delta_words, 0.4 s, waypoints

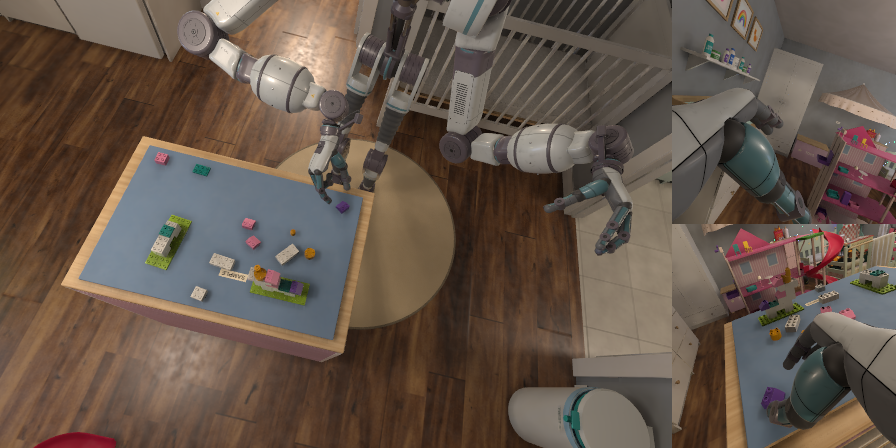R 104 947 514, 45 71 -54, -76 -1 -65, 34, tips 22 20 153, 22 96 155, 9 54 93. L 647 699 323, -73 43 -53, -36 41 84, 119, tips 21 13 152, 30 -130 154, 6 -130 154. Base. Camera 1022, 10 91 39, 99 -11 0

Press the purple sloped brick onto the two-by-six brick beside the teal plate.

R right 2 down 6 tipaway 0 open 1t499499500i500500500m500500500 L right 0 B500500500
